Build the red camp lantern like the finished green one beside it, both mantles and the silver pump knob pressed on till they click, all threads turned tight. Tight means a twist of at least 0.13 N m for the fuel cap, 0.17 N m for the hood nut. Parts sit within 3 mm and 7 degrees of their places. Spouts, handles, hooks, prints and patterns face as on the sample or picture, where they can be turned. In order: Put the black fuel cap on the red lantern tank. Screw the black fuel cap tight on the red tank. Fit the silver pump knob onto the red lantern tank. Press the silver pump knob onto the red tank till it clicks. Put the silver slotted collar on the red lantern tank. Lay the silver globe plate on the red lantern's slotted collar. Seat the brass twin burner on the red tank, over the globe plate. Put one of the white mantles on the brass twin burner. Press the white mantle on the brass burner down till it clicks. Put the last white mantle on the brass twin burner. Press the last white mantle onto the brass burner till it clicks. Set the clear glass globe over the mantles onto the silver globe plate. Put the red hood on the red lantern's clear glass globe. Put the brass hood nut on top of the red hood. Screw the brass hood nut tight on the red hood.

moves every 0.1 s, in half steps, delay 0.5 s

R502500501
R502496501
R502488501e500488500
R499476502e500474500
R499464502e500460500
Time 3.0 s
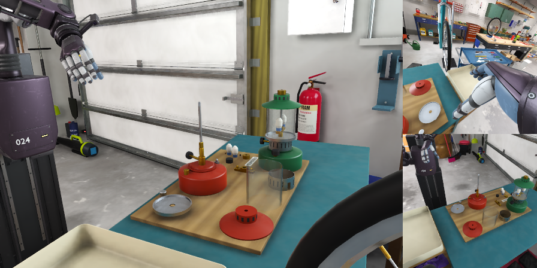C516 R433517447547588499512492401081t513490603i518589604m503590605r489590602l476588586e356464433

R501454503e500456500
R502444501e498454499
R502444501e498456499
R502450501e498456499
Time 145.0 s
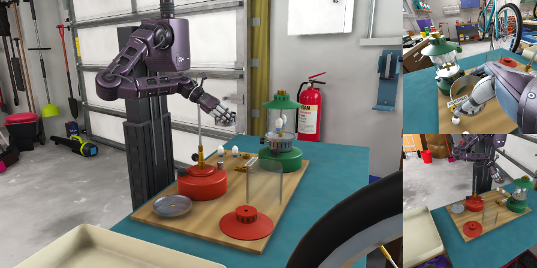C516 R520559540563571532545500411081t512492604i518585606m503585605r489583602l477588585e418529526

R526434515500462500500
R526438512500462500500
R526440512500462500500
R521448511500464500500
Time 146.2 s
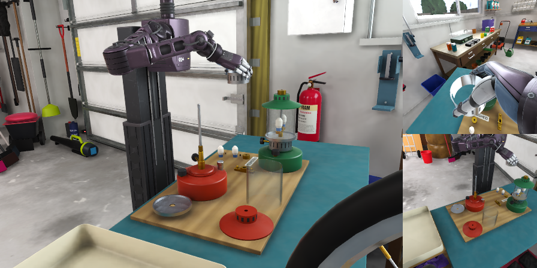C516 R532528547531571563590500456081t512492604i518585606m503585605r489583602l477588585e433511513

hold
hold
hold
Rt500516503r501496501 B500498500
B500492500
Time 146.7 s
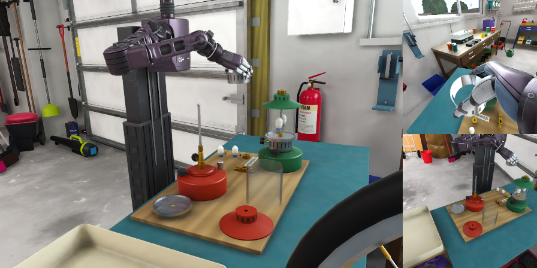C516 R532528547532571563590500455080t512492604i518584605m503585605r489583602l477588585e433511513

B500483500
R497500498 B500473500
B499465500
B499458500
B500452500
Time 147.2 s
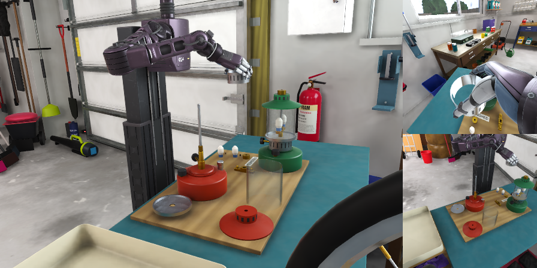C516 R531528547531571563589500455080t513492604i518584605m503585605r489583602l477588585e432511512

B500447500
B499444500
B499442500
B500442499
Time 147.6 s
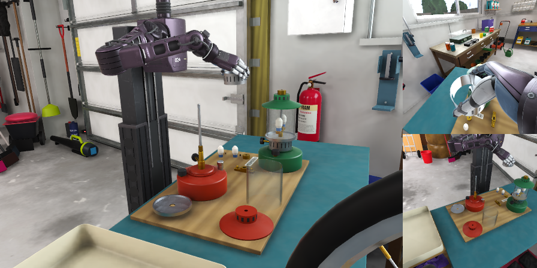C516 R525528536531571563589500455080t513492604i518584605m503585605r490583602l477588585e425510500

B500444499
Rt500515503m500493501r500497500 B499447500
B499451500
B499456500
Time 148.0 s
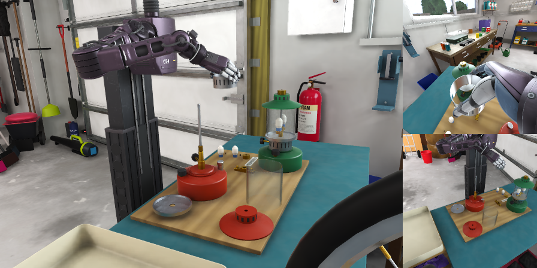C516 R514528515531571563589500455080t513492604i518584605m503585605r490583602l477588585e413510479

B500464500
B500472500
B500481500
B500490500
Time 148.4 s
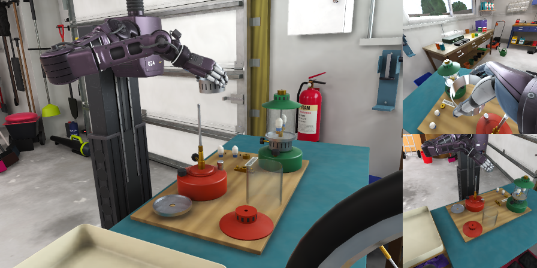C516 R503528494532571563589500455080t513492604i518584605m503585605r489583602l477588585e402511458

hold
hold
hold
hold
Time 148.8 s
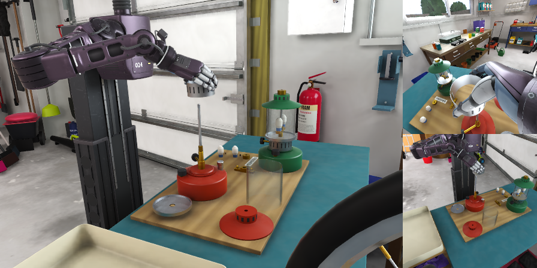C516 R495528480532571563589500455080t513492604i518584605m503585606r489583602l477588585e397511447

hold
R500502500500492500500
R500506500500482500500
R499510497500472500500
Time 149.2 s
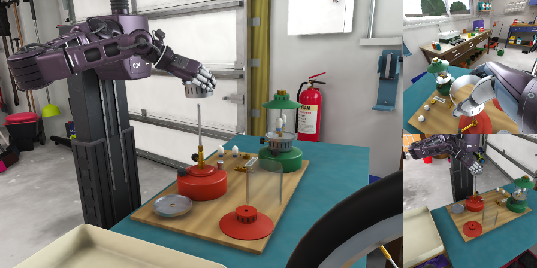C516 R495528481532571563589500455080t513492604i518584605m503585606r489583602l477588585e396511446

R496516495497466501500
R495534497496472502500
R498556499494484501500
R499576502496494502500
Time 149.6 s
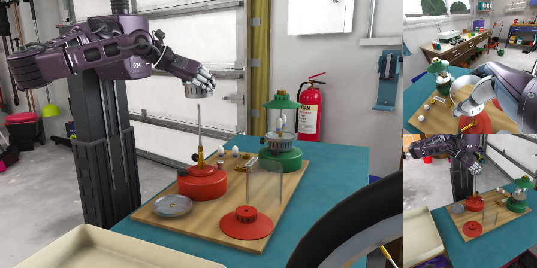C516 R495528480528571565592500460080t513492604i518584605m503585606r489583602l477588585e396511446

R501586503497498501500
R501590503
R502592501
R501592503
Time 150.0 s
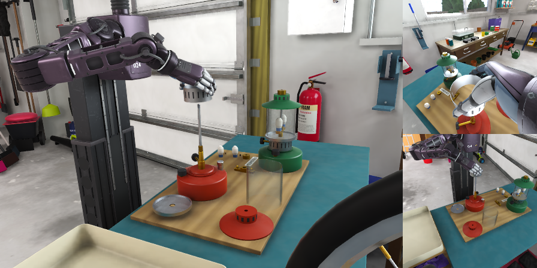C516 R494533479516572568597500477080t513492604i518584605m503585606r489583602l477588585e398514447

R501592503
R499592502
R499586502
R501568503
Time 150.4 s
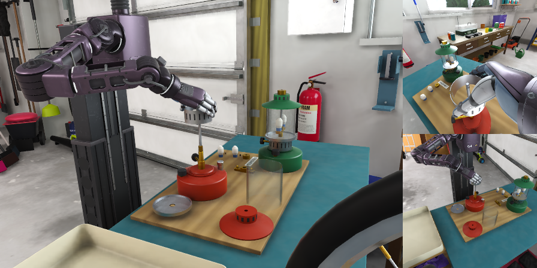C516 R494553479514573567598500479080t513492604i518584605m503585606r489583602l477588585e398521449

R501546503t499514503i501494502r500496501
R501524503
R502512501
hold
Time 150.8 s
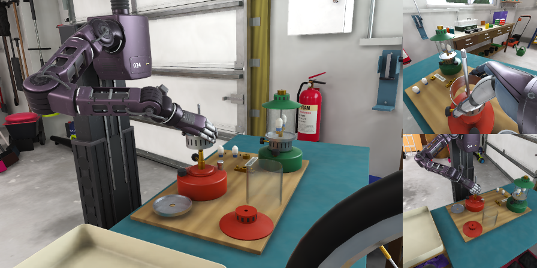C516 R493572479514573567598500479080t513492604i518584605m503585606r489583602l477588585e399530454

hold
Ri499494501r500498500
hold
hold
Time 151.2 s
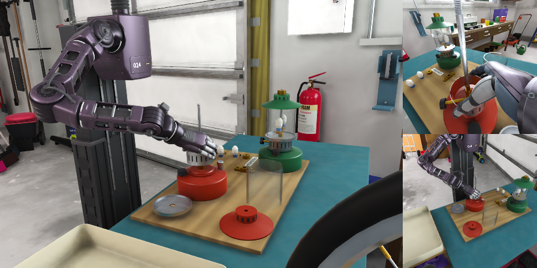C516 R493579479514573567598500479081t513491604i519585606m503585606r489583602l477588585e399533456

R501500503
R503502507502500501500
R505506508r501497501
R504508505
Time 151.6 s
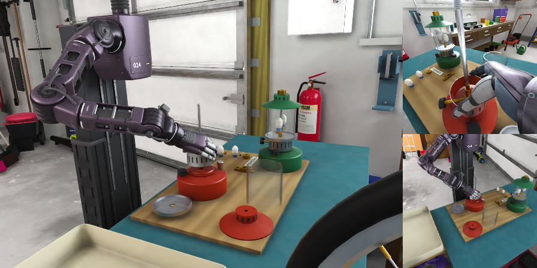C516 R494579479514573567598500479081t513491604i518584606m503585606r489583602l477588585e400534456

R502510504
R501510503
R499510502
R499510502
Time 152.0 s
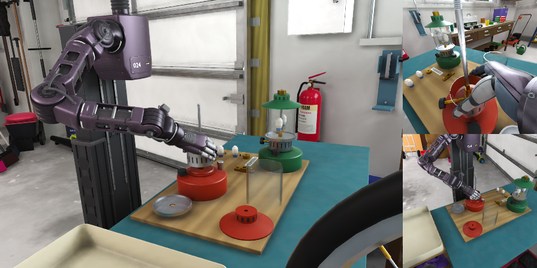C516 R494580479514573567598501479081t513491604i518584605m503585606r489583602l477588585e400534456

R501512503
R501512503r500498500
R501510503
R501510503
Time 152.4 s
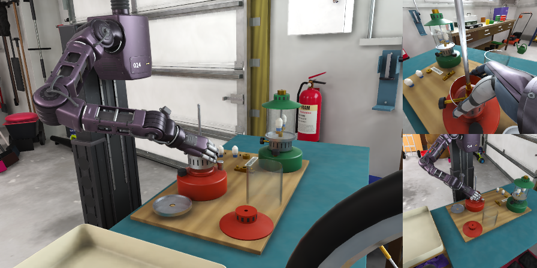C516 R494582480514573567598501479080t513491604i518584605m503585606r489583603l477588585e401535457

R501510503
R501508503501502503500
R502504501
R502502501500500500500
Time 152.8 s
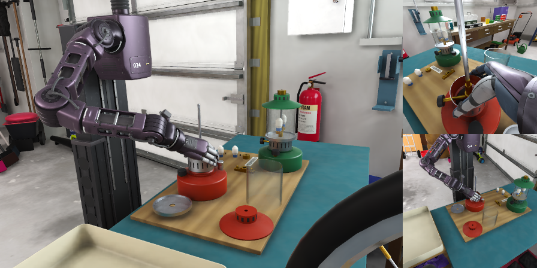C516 R494584480514573567598501479080t513492604i518584605m503585606r489583603l477588585e401537457

hold
hold
hold
Rt499507502i500497501m500497500r500499500
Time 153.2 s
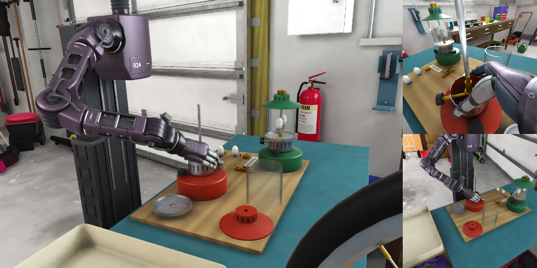C516 R494586480514572568597502478080t513492604i518584605m503585606r489583602l477588585e401537458

Rt499500500i500499500m500499500r499500500
R501500503t500498499i500502499m500502500r500502500l500502498
Rt500497499i500504499m500504500r500504500l500504497
Rl500501499
Ri500503499m500503499r500505500l500499501
Rm500502499r500505499
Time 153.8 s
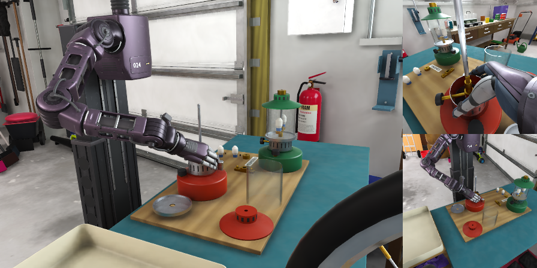C516 R494586480514572567598501478081t513490603i518585605m503585606r489583602l477588585e401538458

Rl500499501
Ri500503499
hold
hold
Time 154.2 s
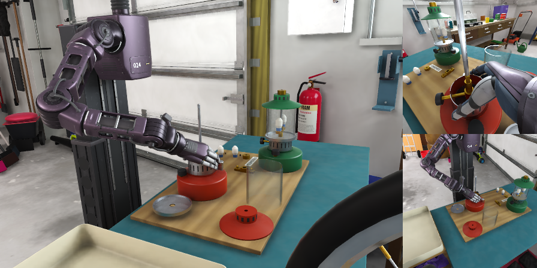C516 R494586480514572568598502478081t513488603i518589604m503589605r489588602l477590584e401538458

R497486493t499494496i500513492m500511493r501510493l500509493
R495472482t501485490i499516489m500515490r501515490l499512490
R493460474497506501500t500485490m500514490
R493462474494512501500t499490493i500507493r500508495
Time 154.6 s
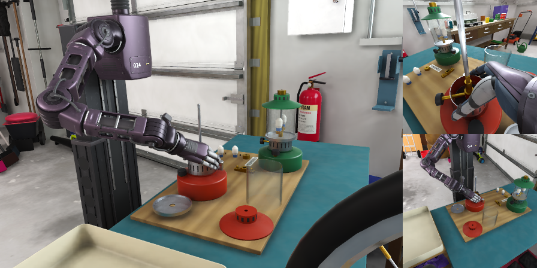C516 R494586480514572568598502478081t513488603i518590604m503590605r489592601l477589585e401538458

R488486478488522504500t499497497i500503497l499503496
R482512481485530505500
R466534468485534505500m500501500
R452546449486536503500
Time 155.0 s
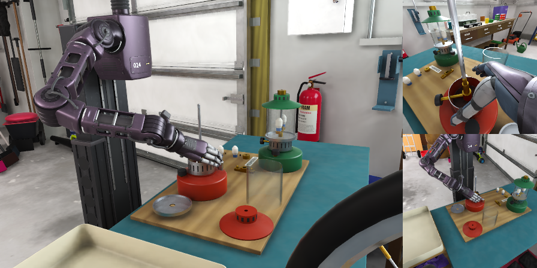C516 R493582476515573567597502477081t514475595i517604596m503604596r490605593l476600576e400534456

R442550436488536504500
R441550430488538507500
R443548430490538508500
R446546433490536508500
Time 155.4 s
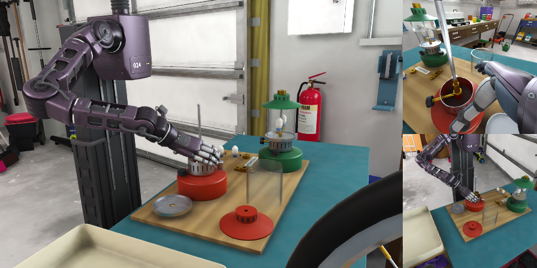C516 R488584469526580555590501456081t513472592i518607593m503607594r490608591l476601575e394529454

R457534448492526505500
R471524464495518504500
R486512481496510502500
R494506494
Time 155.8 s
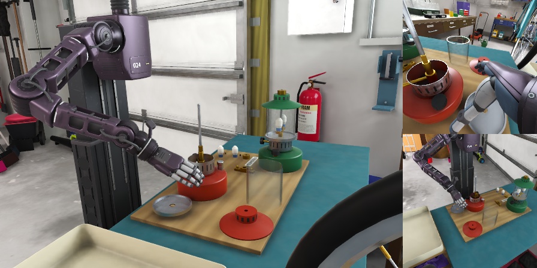C516 R476594454535584541575501434081t513472592i518607593m503608594r490608591l476601575e384529458

R500502500499502502500
hold
hold
hold
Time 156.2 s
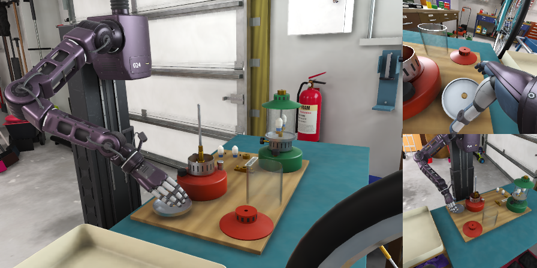C516 R471598447537586534568500426081t513472592i518607593m503608594r490608591l476601575e380532462

hold
hold
R503498502
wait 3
R502510504
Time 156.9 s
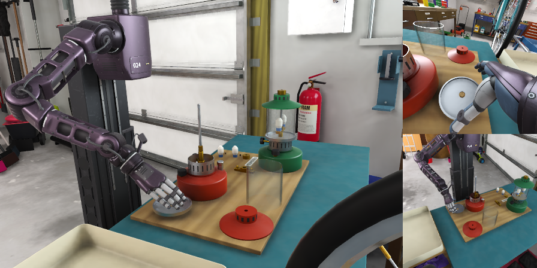C516 R471599447537587533567500426081t513472592i518607593m503608594r490608591l476601575e380533463

R505522508
R508532510
R510534511
R509532508
R507526507
R504516505
hold
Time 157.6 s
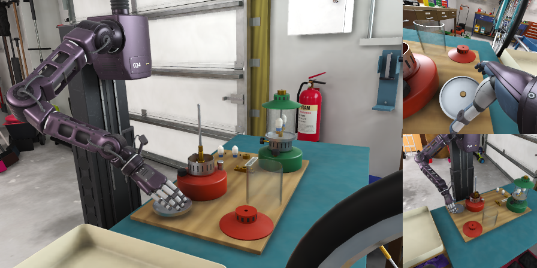C516 R472602448537587534567500426081t513472592i518607593m503608594r490608591l476601575e381536464

hold
hold
hold
hold
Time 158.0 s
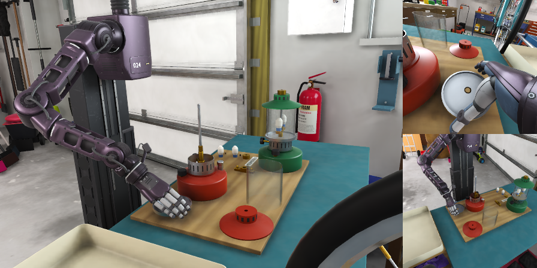C516 R473608449537587534567500426081t513472592i518607593m503608594r490608591l476601575e383540466

R500500500
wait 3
Rt500505504i500495504m500495504r500493504l501495505
hold
Rt500504503i500494504m500495504r500494504l501495505
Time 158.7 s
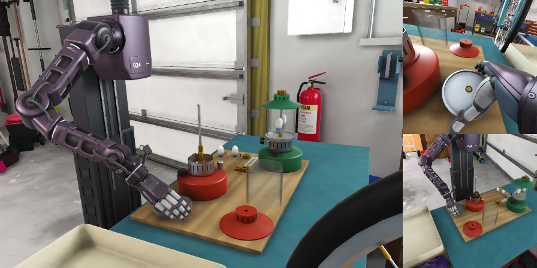C516 R473608449537587534567500426081t513472592i518607593m503608594r490608591l476601575e383540466

Rt500502501i500494504m500495504r500496503l500495504
Rt500502501i500494504m500495504r500496503
Rt500502501i500495503m500494503r500496503l500496503
Rt500501501i500500499m500494503r500495503l500496503
Rt500498499m500494503r500495503l500495503
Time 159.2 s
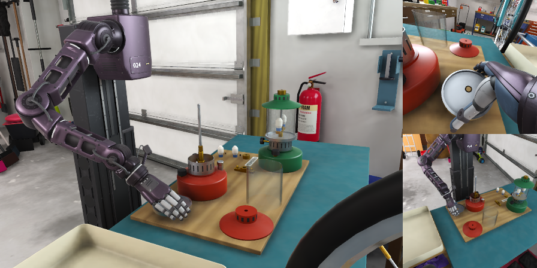C516 R473608449537587533567500426081t513476596i517601597m503602598r490601595l477595580e383540466

Rt500502501i500497502m500499500r500495503l500498501
Rt500507503i500495503
Rt500512505i500493504m500499499
Rm500497500r500497501
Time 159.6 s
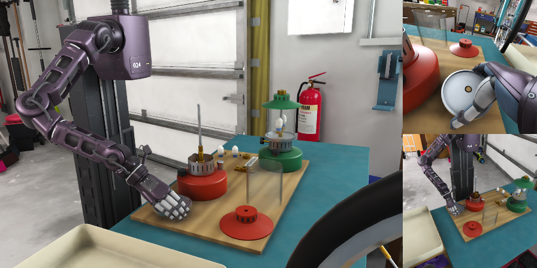C516 R473608449537587533567500426081t513478597i518598599m503597601r490596599l476591584e383540466

Rt499508503i499492503m500496501r500496501
Rt497506502i499491504m501495502
hold
Rm501495501
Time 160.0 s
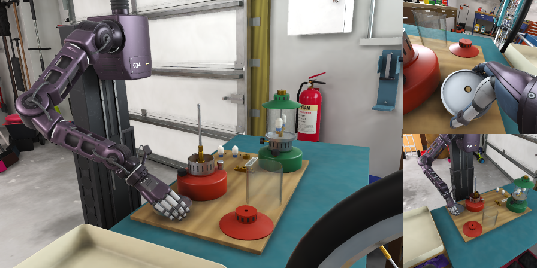C516 R473608449537587533567500426081t514481599i518599599m503597601r490594601l476589585e383540466

hold
R501498503
R501486503
R502468504t498505501i498491503
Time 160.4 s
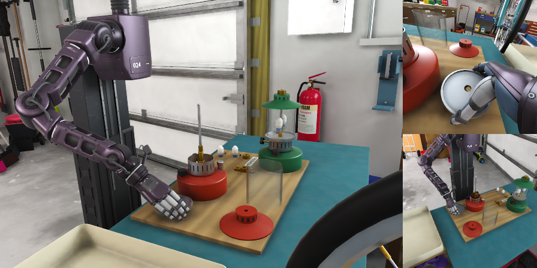C516 R473608449537587533567500426081t513482599i518599599m503597602r490593601l476589585e383540466

R508442505500498500500
R512420510500496500500
R518406516500494500500
R523398520500494500500e496446466
R525398521500492500500
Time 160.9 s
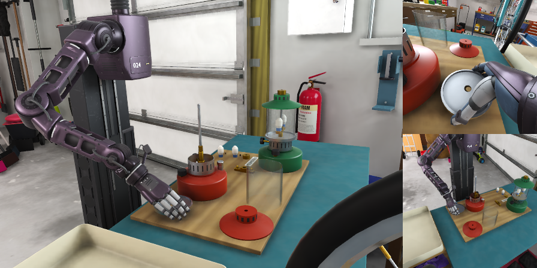C516 R473605449537587533567500426081t513481599i518598600m503597601r489592601l476589585e382538466

R523396520500492500500
R524396523501492498500
R524396523501492498500
R524398523500492500500
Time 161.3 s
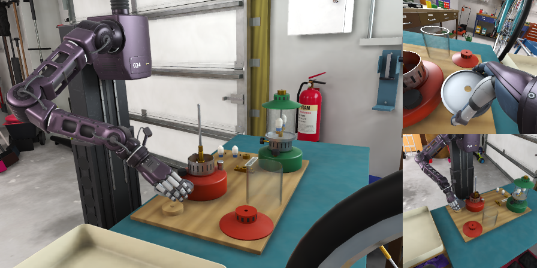C516 R476587452536587534569500428081t513481599i518598599m503597601r489592601l476589585e380530461

R523398520500492500500
R524398523500492500500t498504501m501494501r502498501
R523402527500492500500
R524416540500490500500
